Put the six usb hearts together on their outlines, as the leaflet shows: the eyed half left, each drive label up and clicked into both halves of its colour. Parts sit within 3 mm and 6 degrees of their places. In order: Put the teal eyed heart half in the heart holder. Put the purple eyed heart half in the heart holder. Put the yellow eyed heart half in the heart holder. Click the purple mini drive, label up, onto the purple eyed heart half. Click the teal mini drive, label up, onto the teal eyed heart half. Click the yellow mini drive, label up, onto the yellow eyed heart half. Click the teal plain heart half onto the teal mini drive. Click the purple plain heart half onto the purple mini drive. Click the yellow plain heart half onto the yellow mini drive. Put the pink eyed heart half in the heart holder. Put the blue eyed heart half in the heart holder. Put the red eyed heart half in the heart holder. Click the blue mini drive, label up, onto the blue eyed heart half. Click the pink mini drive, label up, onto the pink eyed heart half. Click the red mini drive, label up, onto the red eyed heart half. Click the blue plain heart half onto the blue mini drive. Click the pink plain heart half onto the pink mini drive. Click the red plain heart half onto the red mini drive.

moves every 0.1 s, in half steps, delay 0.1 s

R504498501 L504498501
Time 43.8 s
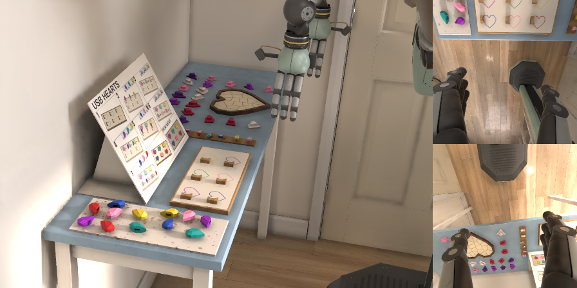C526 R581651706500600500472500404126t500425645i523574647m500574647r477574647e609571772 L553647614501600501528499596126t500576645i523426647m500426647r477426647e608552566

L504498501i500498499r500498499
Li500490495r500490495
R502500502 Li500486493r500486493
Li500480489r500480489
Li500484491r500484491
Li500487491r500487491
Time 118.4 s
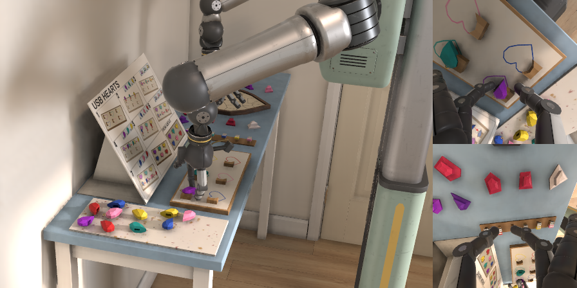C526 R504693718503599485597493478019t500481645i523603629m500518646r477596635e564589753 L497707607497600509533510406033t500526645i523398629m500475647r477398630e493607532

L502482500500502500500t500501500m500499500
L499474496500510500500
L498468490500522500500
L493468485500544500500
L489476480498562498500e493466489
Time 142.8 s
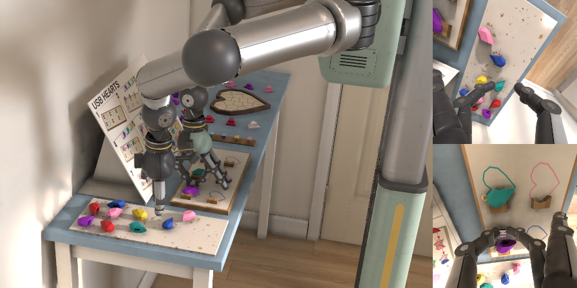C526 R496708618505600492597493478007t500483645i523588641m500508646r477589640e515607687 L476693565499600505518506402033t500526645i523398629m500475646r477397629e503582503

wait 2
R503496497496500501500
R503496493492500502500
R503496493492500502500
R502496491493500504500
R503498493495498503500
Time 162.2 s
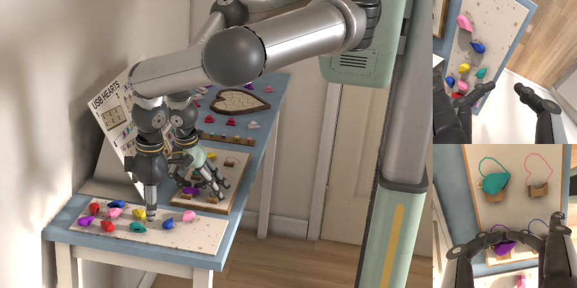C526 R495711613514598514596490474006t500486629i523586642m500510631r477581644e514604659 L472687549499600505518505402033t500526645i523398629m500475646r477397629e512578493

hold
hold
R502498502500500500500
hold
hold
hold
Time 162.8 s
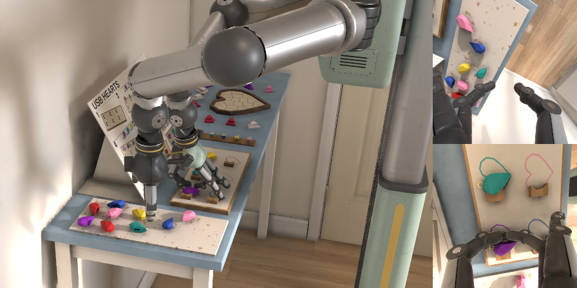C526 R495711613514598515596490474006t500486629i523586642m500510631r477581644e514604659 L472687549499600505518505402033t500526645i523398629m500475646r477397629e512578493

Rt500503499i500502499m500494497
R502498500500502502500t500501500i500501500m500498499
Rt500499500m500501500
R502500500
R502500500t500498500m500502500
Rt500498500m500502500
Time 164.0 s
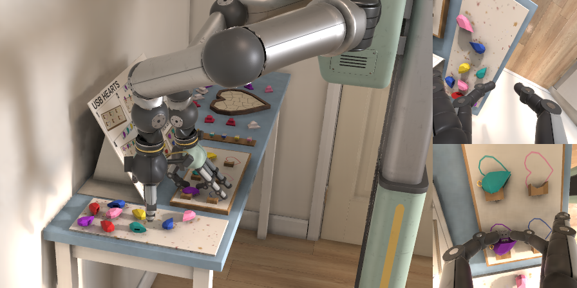C526 R495711612514598515596490474016t500482629i523592638m500516631r477592638e514604659 L472687549499600505518505402033t500526645i523398629m500475646r477397629e512578493

Ri500506495r500511491
R503498503i500505496
Rt500501500
R503498503r500503497
R503498505
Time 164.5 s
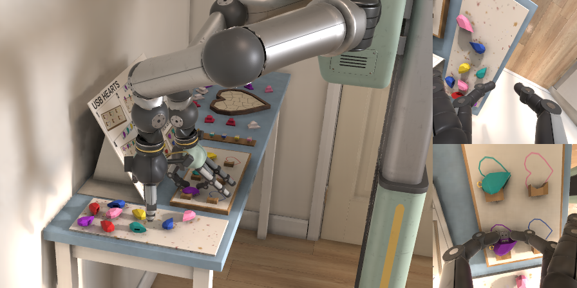C526 R495711613514598515596491474016t500482629i523603629m500516631r477602630e514604659 L472687549499600505518505402033t500526645i523398629m500475646r477397629e512578493

R504498509
R505500513498500500500
R506502515496500501500
R506502517493500504500
R505502513483498508500
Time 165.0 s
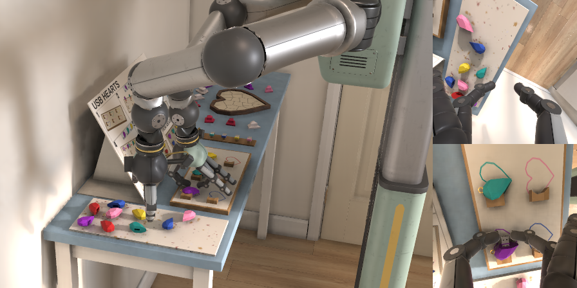C526 R495711615513598514596491474016t500483629i523603629m500516631r477602629e513605663 L472687549499600505518505402033t500526645i523398629m500475646r477397629e512578493

R502504510474498510500
R502504508472498511500
R504502507477498507500
R503500503487498505500
R502498500494498501500
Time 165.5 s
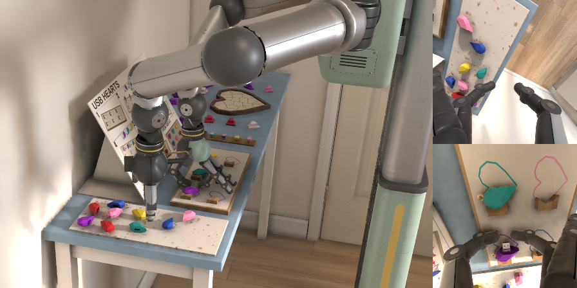C526 R495712617506600494597493477016t500483629i523603629m500516631r477602629e514606683 L472687549499600505518505402033t500526645i523398629m500475646r477397629e512578493

R504498499
Rt500502500m500498500
Rt500505500m500495500
hold
Rt500504500m500495500
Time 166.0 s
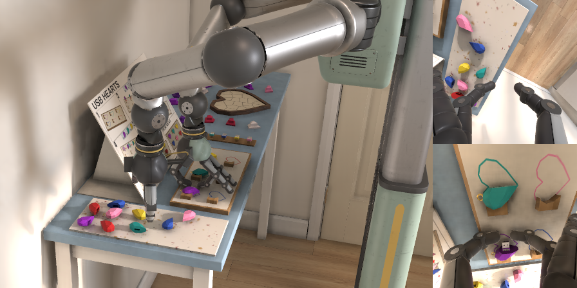C526 R496712617505600492597493478013t500484629i523603629m500515631r477602629e514606685 L472687548499600505518505402033t500526645i523398629m500475646r477397629e512578493

Rt500504500m500495500
Rt500504500m500495500
Rt500504500m500495500
Rt500504499m500495500
Rt500505499
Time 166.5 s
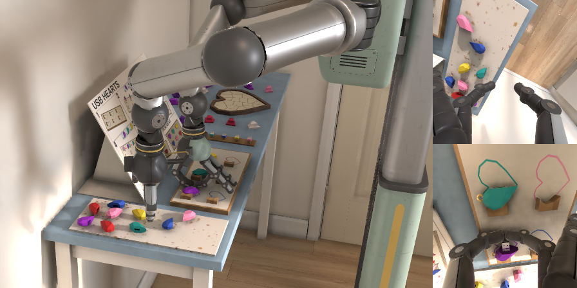C526 R496712617505600492597493478000t500490630i523603629m500507631r477602629e514606685 L472687549499600505518505402033t500526645i523398629m500475646r477397629e512578493

Rt500503498i500499501m500495497r500499501
Rt500504497i500494505m500493496r500494505
Rt500502498i500493506m500496497
Rm500496498r500494505
Ri500496503r500494505
Rt500501499m500497498r500494504
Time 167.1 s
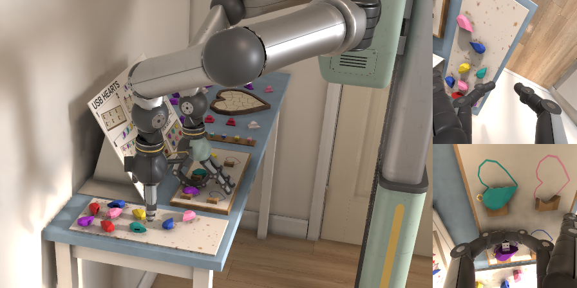C526 R496712617505600492597493478000t500492629i523597634m500505631r477597634e514606685 L472687549499600505518505402033t500526645i523398629m500475646r477397629e512578493

Rr500496503
Ri500498501r500499501
Ri500497502r500499500
Ri500497502r500499500
Rr500501499
Rm500498499r500500499
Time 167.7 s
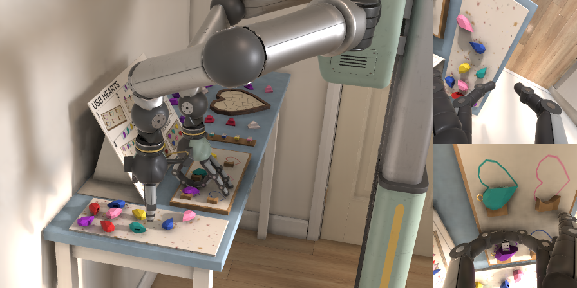C526 R496712617505600492597493478000t500491629i523592637m500505630r477591638e514606685 L472687549499600505518505402033t500526645i523398629m500475646r477397629e512578493

Rt500501499r500499500
Rr500499501
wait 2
R502498500
R501498496
R501500494
R500500492
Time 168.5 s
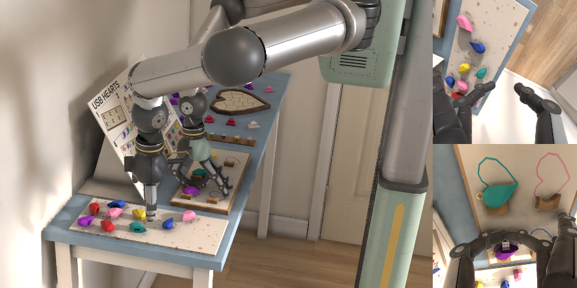C526 R495712616505600492597493478000t500491629i523592638m500505631r477591638e514606684 L472687549499600505518505402033t500526645i523398629m500475646r477397629e512578493

R500498492
R500498492
R500498490
R499498488
R501498485t500507495m500489492
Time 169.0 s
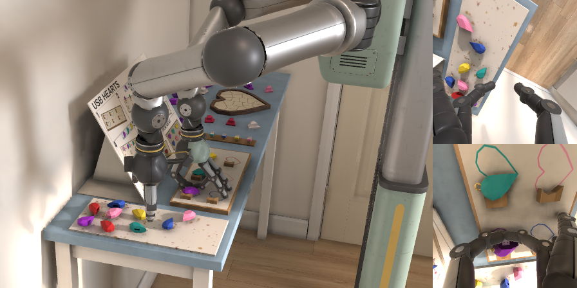C526 R495712614506600492597493478000t500491629i523592638m500505631r477591638e514606681 L472687549499600505518505402033t500526645i523398629m500475646r477397629e512578493

R500498482t500514490i500498501m500479483r500499501
R499498480t500518486i500495503m500474476r500496502
R498496476i500493504m500474478r500495503
Rt500517488r500495503
R501496479i500493504r500494503
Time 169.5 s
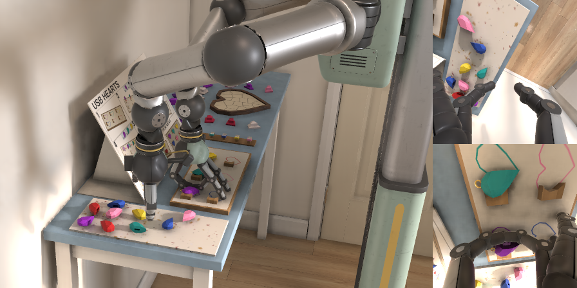C526 R494713613506600493597493478000t500492627i523590638m500504629r477588640e514607679 L472687549499600505518505402033t500526645i523398629m500475646r477397629e512578493

R504498489i500493504r500494503
R506498501
R507496511i500493504r500494503
R508496517t500517488i500493504r500494503
R506498515i500493504
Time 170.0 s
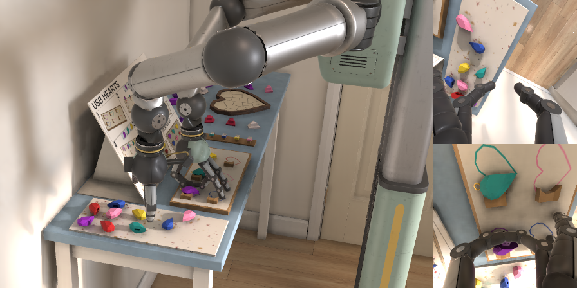C526 R495712614506599491597492478000t500493627i523586641m500504629r477582643e514606682 L472687548499600505518506402033t500526645i523398629m500475646r477397629e512578493

Ri500493504
Ri500493503
Ri500494503
hold
Ri500494503
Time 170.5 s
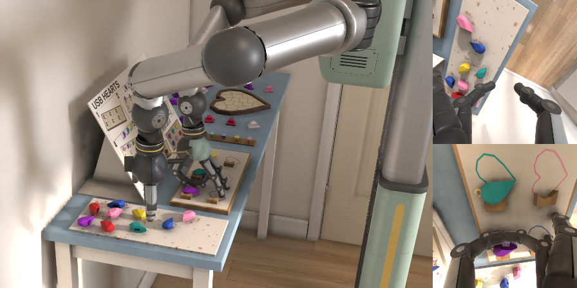C526 R496712615506599491597492478000t500493627i523583642m500504629r477579644e514606683 L472687549499600505518505402033t500526645i523398629m500475646r477397629e512578493

hold
Rt500513490i500493503m500479483r500493503
Rt500510493m500484488
Rt500506496m500489493r500493503
Rt500503497i500495502m500493495r500495502
R499502506t500499498i500501500m500498497r500502499
R499500506t500493500i500508495m500507500r500511494
Rt500489501i500513493m500513502r500519489
R503498503i500511493m500513502r500518489
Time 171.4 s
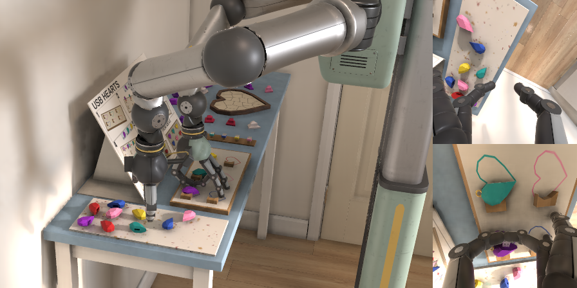C526 R496712616506599491597492478000t500490627i523584642m500505629r477579644e514606684 L472687549499600505518505402033t500526645i523398629m500475646r477397629e512578493

R503490503t500494501i500513491m500508502r500513491
R503480503t500498501r500510492
R504470509i500509492m500500501
R505464523t500501501i500504496m500499500
R509462547i500503497
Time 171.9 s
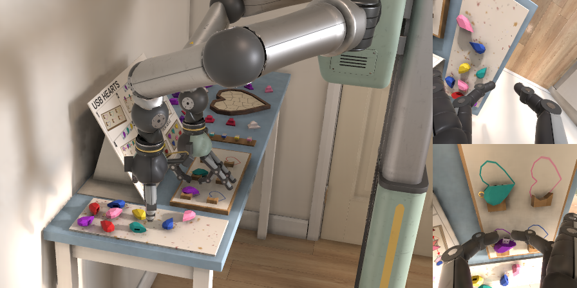C526 R496708617505600492597493478018t500481629i523600632m500517631r477600631e514604686 L472687549499600505518505402033t500526645i523398629m500475646r477397629e512578493

R512464569498500500500t500502500i500503497
R515468591m500499500e519470590
R519474609498500500500m500499500e529468600
R520478614498500500500
R521478618498500500500t500501500m500498500
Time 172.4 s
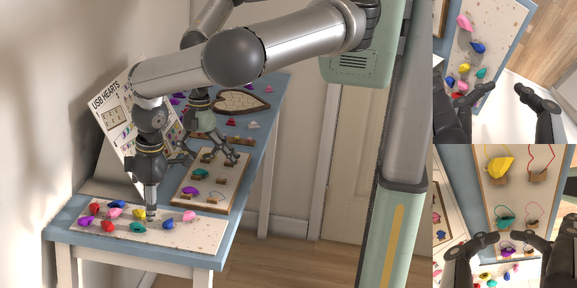C526 R499699637504599490597493478015t500483629i523600631m500516631r477602629e518597707 L472687549499600505518505402033t500526645i523398629m500475646r477397629e512578493

R521482616498500500500
R519484617498500500500
R519486619498500498500
R521490618498500498500e573474576
R521494616498500500500
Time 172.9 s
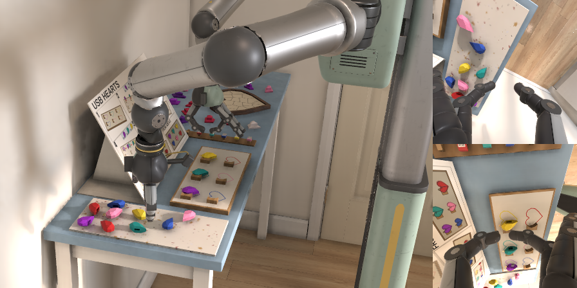C526 R503695670504599488597493478012t500484629i523600631m500514631r477602629e535590735 L472687549499600505518505402033t500526645i523398629m500475646r477397629e512578493

R519496617498500500500
R519496619498500500500
R521498616498500500500
R517498603498502500500
R516498587e544486521
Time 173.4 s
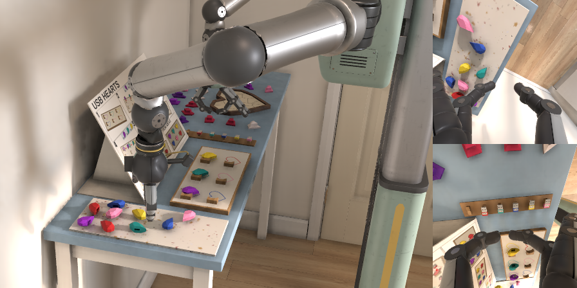C526 R508694702504599486597493478012t500484629i523600631m500514631r477602629e557586751 L472687549499600505518505402033t500526645i523398629m500475646r477397629e512578493

R510498561
R505498538
R504498518500500500500
hold
hold
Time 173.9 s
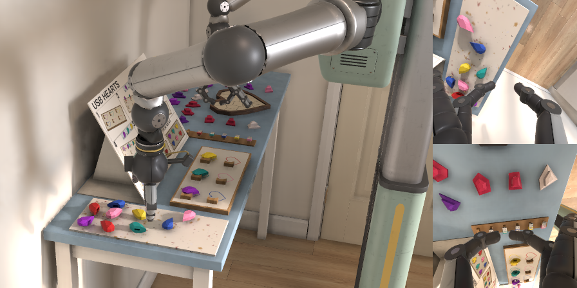C526 R510693717504599485597493478012t500484629i523600631m500514631r477602629e565583755 L472687549499600505518505402033t500526645i523398629m500475646r477397629e512578493

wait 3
R502500498
hold
R502498498
hold
hold
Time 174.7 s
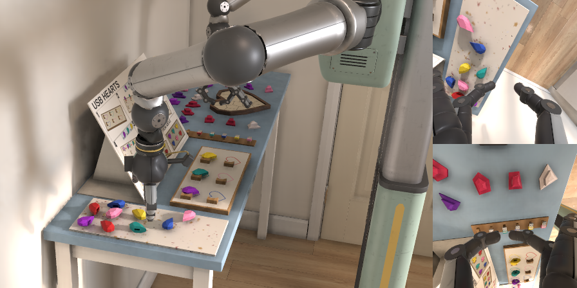C526 R510693716504599485597493478012t500484629i523600631m500514631r477602629e565583755 L472687549499600505518505402033t500526645i523398629m500475646r477397629e512578493

Rm500501500
Rt500494507m500507506
Rt500477516m500525516
Rt500455518m500541517
Rt500451511m500548510
Rt500460502
Rt500476497m500523497
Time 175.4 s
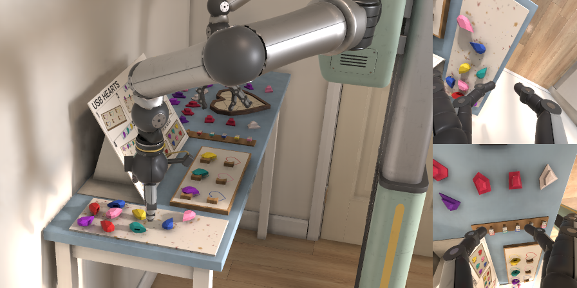C526 R510693716504599485597493478084t500449648i523600631m500551649r477602629e565583755 L472687549499600505518505402033t500526645i523398629m500475646r477397629e512578493

Rt500487497
hold
Rt500500499i500502498m500499500
R502498500t500505500m500494500
Rt500508500m500491500
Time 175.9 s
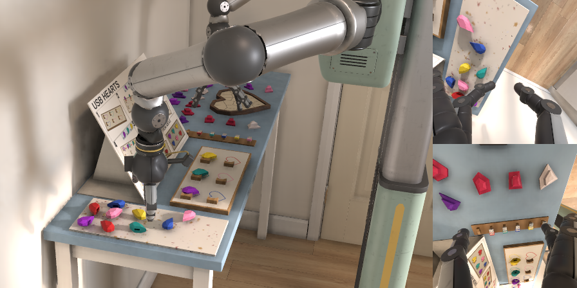C526 R510693716504599485597493478126t500425645i523600631m500573647r477602629e565583755 L472687549499600505518505402033t500526645i523398629m500475646r477397629e512578493

R502496500t500510500m500489500
Rt500510500m500489500
R502496500t500508500m500489500
R502496500t500507499m500489500
R502496500t500506499m500489500
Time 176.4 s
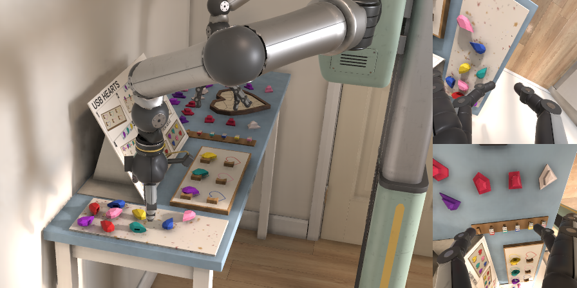C526 R510693716504599485597493478101t500438646i523600632m500557647r477602629e565583755 L472687549499600505518505402033t500526645i523398629m500475646r477397629e512578493

R502496500t500506499m500489500
R502496500t500507500m500489500
R502496500t500508500m500489500
R502496500t500509500m500488500
R502496500t500509500m500488500
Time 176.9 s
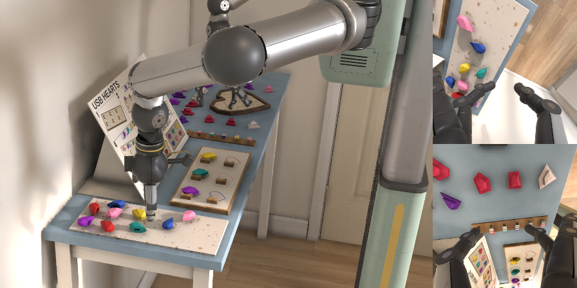C526 R510692716504599485597493478077t500447645i523600632m500541647r477602629e565583755 L472687549499600505518505402033t500526645i523398629m500475646r477397629e512578493

R502496500t500509500m500488500
R502496500t500509500m500488500
R502496500t500509500m500488500
R502496500t500510500m500494500
R502496500t500511500m500494500
